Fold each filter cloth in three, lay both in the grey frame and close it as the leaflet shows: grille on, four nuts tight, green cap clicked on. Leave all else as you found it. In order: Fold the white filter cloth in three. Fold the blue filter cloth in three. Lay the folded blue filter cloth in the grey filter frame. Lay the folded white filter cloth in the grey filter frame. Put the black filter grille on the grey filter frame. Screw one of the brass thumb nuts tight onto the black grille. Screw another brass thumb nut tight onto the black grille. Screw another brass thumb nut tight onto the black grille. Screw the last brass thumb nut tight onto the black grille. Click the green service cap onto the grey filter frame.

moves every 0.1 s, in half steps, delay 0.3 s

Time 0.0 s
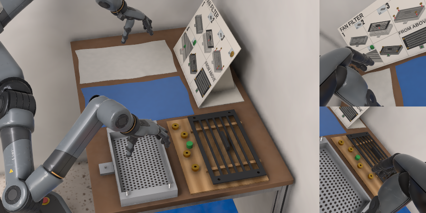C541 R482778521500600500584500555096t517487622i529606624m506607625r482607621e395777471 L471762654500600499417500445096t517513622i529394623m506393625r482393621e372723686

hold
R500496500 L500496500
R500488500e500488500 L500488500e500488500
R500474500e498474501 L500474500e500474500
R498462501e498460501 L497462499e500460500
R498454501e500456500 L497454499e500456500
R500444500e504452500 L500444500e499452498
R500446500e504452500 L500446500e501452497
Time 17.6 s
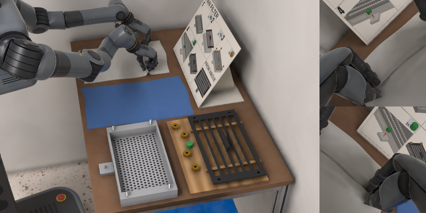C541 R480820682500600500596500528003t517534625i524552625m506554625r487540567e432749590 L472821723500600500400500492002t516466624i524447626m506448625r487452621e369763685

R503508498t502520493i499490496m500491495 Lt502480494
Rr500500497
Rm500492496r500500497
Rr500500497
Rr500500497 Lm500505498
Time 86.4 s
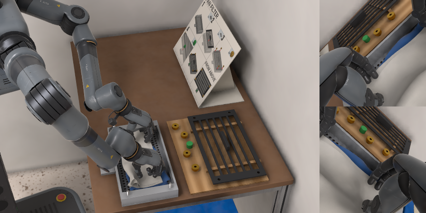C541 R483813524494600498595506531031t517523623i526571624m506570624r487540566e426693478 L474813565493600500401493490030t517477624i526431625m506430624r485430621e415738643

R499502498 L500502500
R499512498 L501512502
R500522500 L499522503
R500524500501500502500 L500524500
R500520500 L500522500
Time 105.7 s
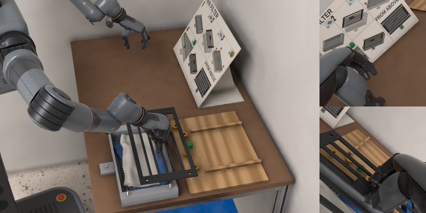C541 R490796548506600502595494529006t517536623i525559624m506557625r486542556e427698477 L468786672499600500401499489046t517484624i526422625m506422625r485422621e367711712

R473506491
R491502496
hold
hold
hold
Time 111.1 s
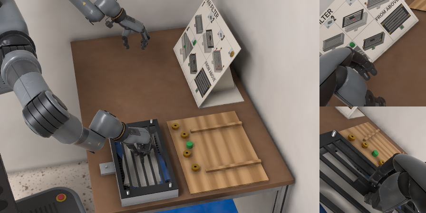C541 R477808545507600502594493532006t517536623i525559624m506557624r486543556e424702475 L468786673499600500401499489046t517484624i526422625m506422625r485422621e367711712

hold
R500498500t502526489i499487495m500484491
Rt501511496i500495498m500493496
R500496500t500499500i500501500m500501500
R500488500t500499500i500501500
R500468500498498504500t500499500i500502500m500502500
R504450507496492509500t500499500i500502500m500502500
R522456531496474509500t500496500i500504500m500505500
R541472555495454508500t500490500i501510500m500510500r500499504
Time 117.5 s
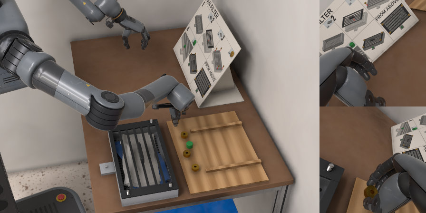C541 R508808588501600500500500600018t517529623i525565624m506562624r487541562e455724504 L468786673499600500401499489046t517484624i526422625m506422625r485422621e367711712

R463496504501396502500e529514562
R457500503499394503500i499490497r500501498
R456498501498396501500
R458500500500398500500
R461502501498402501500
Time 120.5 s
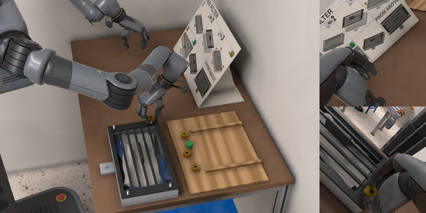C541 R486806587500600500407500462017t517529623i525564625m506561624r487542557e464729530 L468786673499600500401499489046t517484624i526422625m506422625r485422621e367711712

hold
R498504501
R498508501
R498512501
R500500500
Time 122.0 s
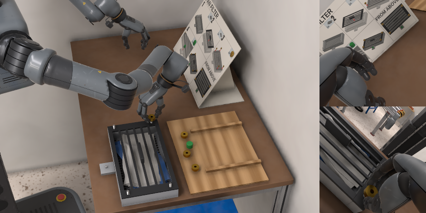C541 R486806587500600500407500462017t517529623i525564625m506562624r486543557e464729530 L468786673499600500401499489046t517484624i526422625m506422625r485422621e367711712

R500502500
hold
hold
hold
R500502500
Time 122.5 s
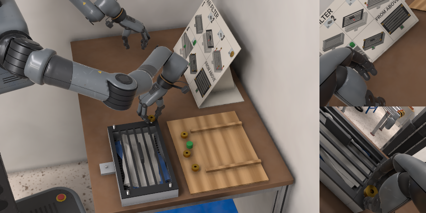C541 R486807587500600500407500462017t517529623i525564625m506562624r486543557e464730530 L468786673499600500401499489046t517484624i526422625m506422625r485422621e367711712

R500504500
R500506500
R500504500
R500504500
R502506499
R502506499
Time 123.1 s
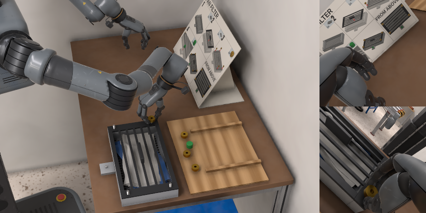C541 R486808587500600500407500462017t516529623i525564625m506562624r486543557e463730531 L468786673499600500401499489046t517484624i526422625m506422625r485422621e367711712

R502506499
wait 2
R502504499
R502502499
R503502501
R503500498
hold
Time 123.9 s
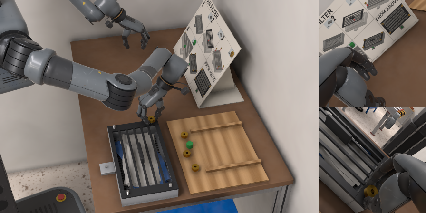C541 R486808587500600500407500462017t516530623i525565625m506562624r486543557e463730531 L468786673499600500401499489046t517484624i526422625m506422625r485422621e368711712

R502500496
R501498497t502515496i499489496
hold
R502500499
R502504499
R502506499
R500508500
hold
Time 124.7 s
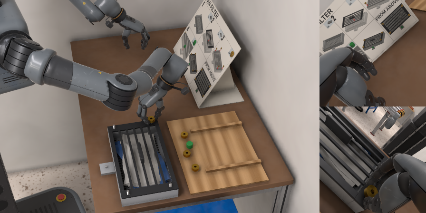C541 R486808587500600500407500462017t516529623i525564624m506562624r486543557e463730531 L468786673499600500401499489046t517484624i526422625m506422625r485422621e367711712

R501506497
R500502500
R499504503
hold
hold
R500506500
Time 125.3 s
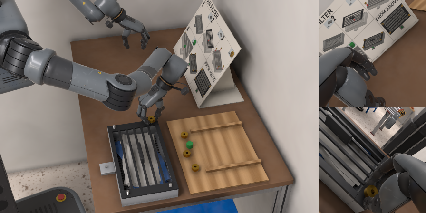C541 R485808587500600500407500462017t516529623i525564624m506562624r486543557e463731531 L468786673499600500401499489046t517484624i526422625m506422625r485422621e368711712

hold
R499504503
R499502503
R501502502
R500504500
hold
R501506502t503516495
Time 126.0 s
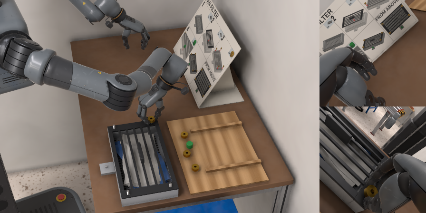C541 R485808587500600500407500462017t516529623i525564624m506561624r486543557e463731531 L468786672499600500401499489046t517484624i526422625m506422625r485422621e368711712

hold
R501504502
R503502501
R503504501
hold
R500506500
hold
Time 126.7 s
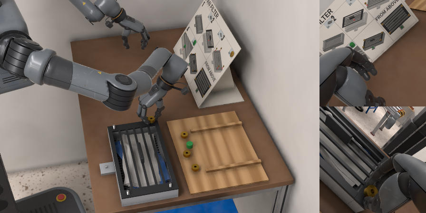C541 R486808587500600500407500462017t517530623i525565624m506562624r486543557e463731531 L468786673499600500401499489046t517484624i526422625m506422625r485422621e367711712

hold
R504504500
hold
R502504499
hold
R502506499
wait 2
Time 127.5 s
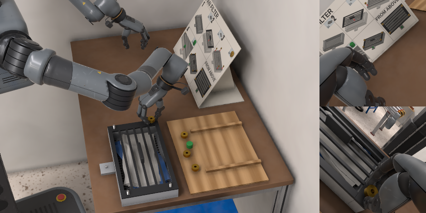C541 R486808587500600500407500462017t517530623i525565624m506562624r486543557e463731531 L468786673499600500401499489046t517484624i526422625m506422625r485422621e367711712

R504504495
hold
R504502495
R501500494
R500502496
R501504497
R501506497
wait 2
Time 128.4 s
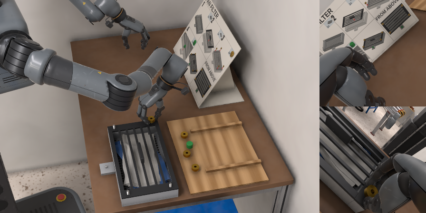C541 R486808587500600500407500462017t516530623i525565624m506562624r486543557e463731531 L468786673499600500401499489046t517484624i526422625m506422625r485422621e367711712

R500504496
R497502492
hold
R498500497
hold
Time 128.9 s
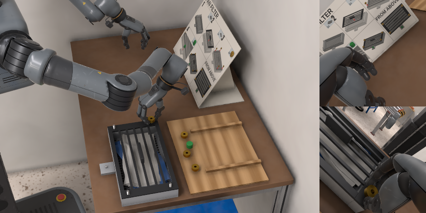C541 R486808587500600500407500462017t516529623i525564624m506561624r486543557e463731531 L468786673499600500401499489046t517484624i526422625m506422625r485422621e367711712

R499504498
hold
R499506498
hold
R496504498
R497502499
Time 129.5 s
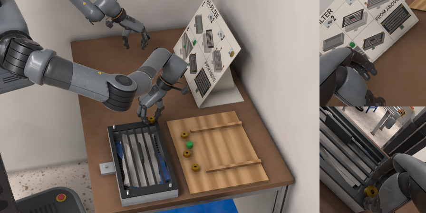C541 R485808587500600500407500462017t516529623i525564624m506561624r486543557e463731530 L468786673499600500401499489046t517484624i526422625m506422625r485422621e368711712

R497504499
hold
R499506498
R499508498
R497508499
R497506502
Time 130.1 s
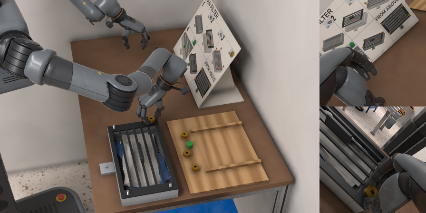C541 R485808587500600500407500462017t517529623i525564624m506561624r486543557e463731530 L468786672499600500401499489046t517484624i526422625m506422625r485422621e368711712

R498504501
R499504498
hold
hold
R499506498
R498506501
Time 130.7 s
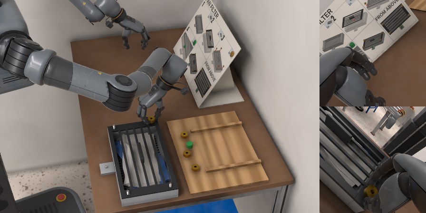C541 R485808587500600500407500462017t517529623i525564624m506561624r486543557e463731531 L468786672499600500401499489046t517484624i526422625m506422625r485422621e368711712

R498502504
R499502506
hold
R501500506
R500500504
R499502503
R499504503
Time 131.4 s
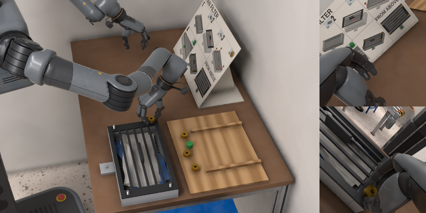C541 R485808587500600500407500462017t517529623i525564624m506561624r486543557e463731531 L468786672499600500401499489046t517484624i526422625m506422625r485422621e368711712

R498506501
hold
R499506503
R503502505
hold
R504502507
R505500504
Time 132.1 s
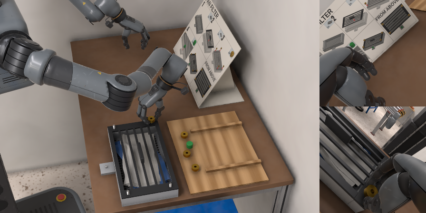C541 R485808587500600500407500462017t517529623i525564624m506561624r486543557e463731531 L468786672499600500401499489046t517484624i526422625m506422625r485422621e368711712

R503502501
Rt502514496i499488497m500492497
R501504502
hold
R500506500
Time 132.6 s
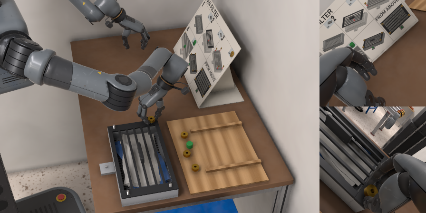C541 R486808587500600500407500462017t517530623i525565624m506562624r486543557e463731531 L468786672499600500401499489046t517484624i526422625m506422625r485422621e367711712

R503504501
R504502500
R503504501
hold
R500506500
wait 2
R503504498
R505504497
R507502496
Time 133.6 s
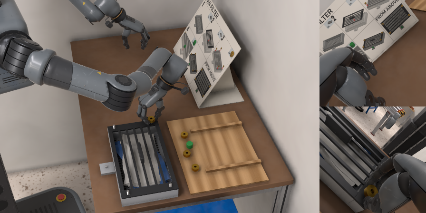C541 R486808587500600500407500462017t517530623i525565624m506561624r486543557e463731531 L468786673499600500401499489046t517484624i526422625m506422625r485422621e367711712

R506500494
R502502496
R501504497
R501504497
R501506497
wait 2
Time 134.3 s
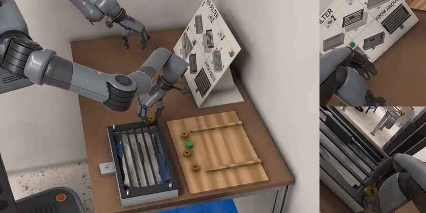C541 R486808587500600500407500462017t517529623i525564624m506561624r486543557e463731531 L468786673499600500401499489046t517484624i526422625m506422625r485422621e367711712

R500502493
R502504492
R502502492
R500500493
R500502496
R498504497
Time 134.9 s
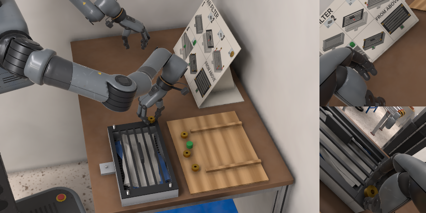C541 R485808587500600500407500462017t516529623i525564624m506561624r486543557e463731530 L468786673499600500401499489046t517484624i526422625m506422625r485422621e367711712

R498506497
R499508498
hold
R499506494
R497504492
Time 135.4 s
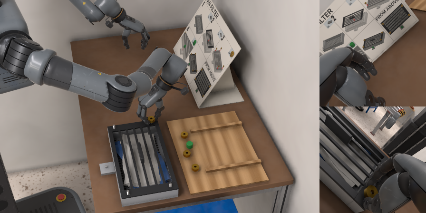C541 R485808587500600500407500462017t516528623i525563624m506561624r486543557e463731530 L468786673499600500401499489046t517484624i526422625m506422625r485422621e367711712

hold
R497502495
R496500493t503517496i499491497m500495498
R497502495
R498504497
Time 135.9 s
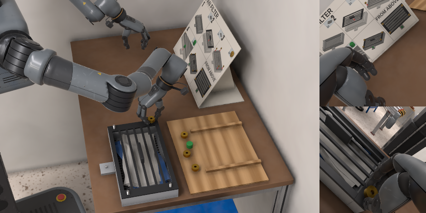C541 R485808587500600500407500462017t516528623i525563624m506560624r486543557e463731530 L468786673499600500401499489046t517484624i526422625m506422625r485422621e367711712

R497506499
hold
R498508497
R496506498
R493504500
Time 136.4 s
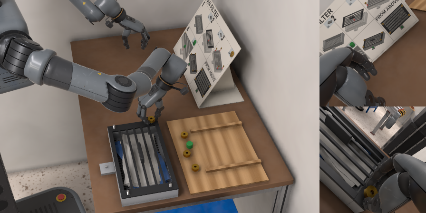C541 R485808587500600500407500462017t517528623i525563624m506560624r486543557e463731530 L468786673499600500401499489046t517484624i526422625m506422625r485422621e367711712

R494504499
R496502500
R494500501
R494502501
R496504500
R496506500
R496506500
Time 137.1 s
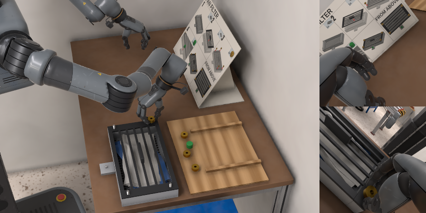C541 R485808587500600500407500462017t517528624i525563624m506560624r486543557e463731530 L468786672499600500401499489046t517484624i526422625m506422625r485422621e368711712

hold
R496504505
R497504507
hold
R497500507
hold
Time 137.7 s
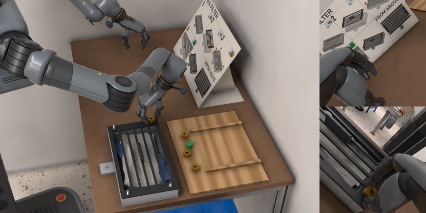C541 R485808587500600500407500462017t517528624i525563624m506560624r486543557e463731530 L468786672499600500401499489046t517484624i526422625m506422625r485422621e368711712

R498504504
R498504501
R498506501
Rt501516495
R498506504
R501502506
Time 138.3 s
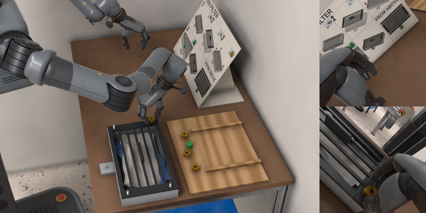C541 R485808587500600500407500462017t518529624i525564624m506560624r486543557e463731531 L468786672499600500401499489046t517484624i526422625m506422625r485422621e368711712

R503502505
R501502506
R501500506
R499502503
hold
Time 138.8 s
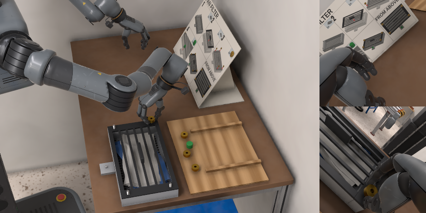C541 R486808587500600500407500462017t517530623i525565624m506561624r486543557e463732531 L468786672499600500401499489046t517484624i526422625m506422625r485422621e367711712

R499504503
R499506503t500514496i499488496
hold
R501506502
R504504502
R502502503
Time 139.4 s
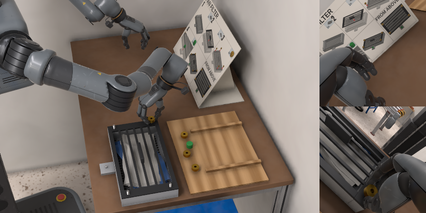C541 R486808587500600500407500462017t517530623i525565624m506561624r486543557e463732531 L468786672499600500401499489046t517484624i526422625m506422625r485422621e368711712

hold
hold
R501502502500506500500t502520494i499485496m500490496
R501502502500526500500t503529488i498481493m500486493
R499502503500550500500t503530488i498480493
R499502503502576499500t504531487m500485493
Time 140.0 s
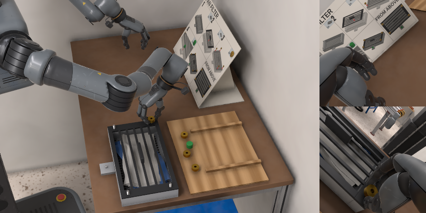C541 R486808587500600500407500463017t517530623i525565624m506562624r486543557e463732531 L468786672499600500401499489046t517484624i526422625m506422625r485422621e367711712

R499502503502594499500i498480493
R499502503500600500500
R499502503501600502500
R498502504503602501500
R499502506502604499500
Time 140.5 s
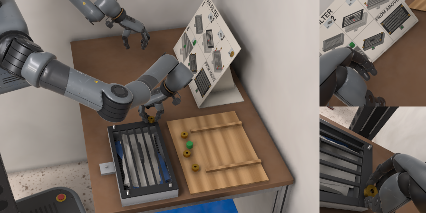C541 R486808587500600499403501524016t515530623i525564624m506561624r486543557e460733521 L468786672499600500401499489046t517484624i526422625m506422625r485422621e368711712

R499502506500604500500
R499502506500600500500
R499502506503584501500t506533486m500487494
R499502506503566501500
R499500506502556499500
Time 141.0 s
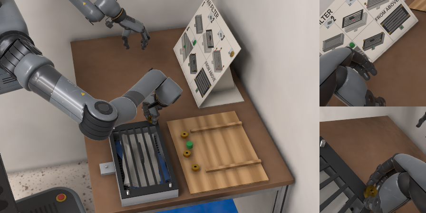C541 R486808587500600498463502593016t515529623i525563624m506560624r486543557e451730501 L468786672499600500401499489046t517484624i526422625m506422625r485422621e368711712

R499500506502556499500
R497502507502570499500
R498500508500588500500
R498500508502598499500
R500500507502600499500t509534486i499483493
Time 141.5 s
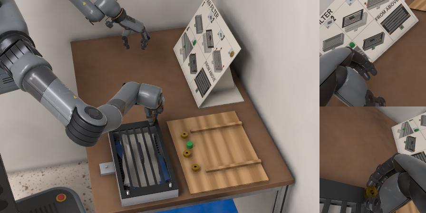C541 R486808587500600499523501597016t515529623i525562624m506560624r486543557e444726491 L468786672499600500401499489046t517484624i526422625m506422625r485422621e368711712

R500498507502602499500
R501498509501602497500
R503498508501604497500
R504498507502604499500
R505498508500602500500
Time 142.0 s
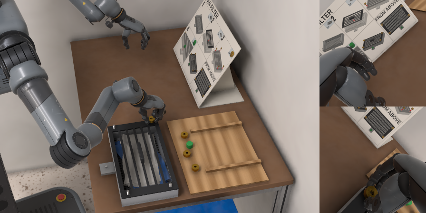C541 R486809586499600499591501541016t515528623i525562624m506560624r486543557e430748492 L468786672499600500401499489046t517484624i526422625m506422625r485422621e368711712

R505498508499602498500
R506498506499602498500
R513494502500602496500
R514494496498590497500
R503498505500552500500t509535485
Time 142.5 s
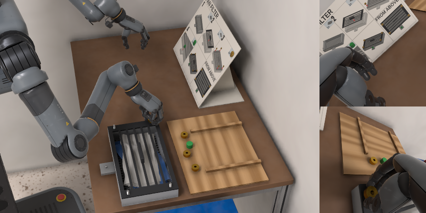C541 R486809586499600501586501450016t515528623i525562624m506560624r486543557e424770515 L468786672499600500401499489046t517484624i526422625m506422625r485422621e368711712

R489500509499518503500
Rt506531487i498479492
R494498506
hold
R494498506500498500500t502520493i499485495m500491496e478506518
